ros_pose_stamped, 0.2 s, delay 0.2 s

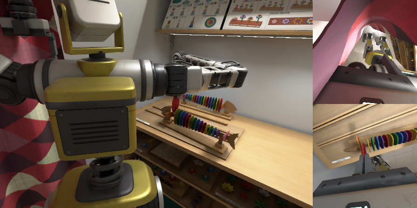R 386 -361 211, 0 0 -100, -83 -55 0, 3. L 186 212 433, 0 0 -100, 0 -100 0, 110. Base. Camera -441 -54 520, 90 -21 -38, -21 -98 3
right_pose: {position: {x: 0.3859, y: -0.3606, z: 0.2111}, orientation: {x: -0.881, y: 0.474, z: -0.001, w: 0.000}}
right_gripper: {position: 0.0033}
left_pose: {position: {x: 0.1860, y: 0.2123, z: 0.4331}, orientation: {x: -1.000, y: -0.001, z: -0.001, w: 0.000}}
left_gripper: {position: 0.1100}
base: {forward: 0.0000, left: 0.0000, turn_left: 0.000}

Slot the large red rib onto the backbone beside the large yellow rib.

right_pose: {position: {x: 0.3861, y: -0.3616, z: 0.2029}, orientation: {x: -0.880, y: 0.474, z: -0.002, w: 0.000}}
right_gripper: {position: 0.0000}
left_pose: {position: {x: 0.1860, y: 0.2124, z: 0.4331}, orientation: {x: -1.000, y: -0.001, z: -0.001, w: 0.000}}
base: {forward: -0.0001, left: 0.0000, turn_left: 0.000}
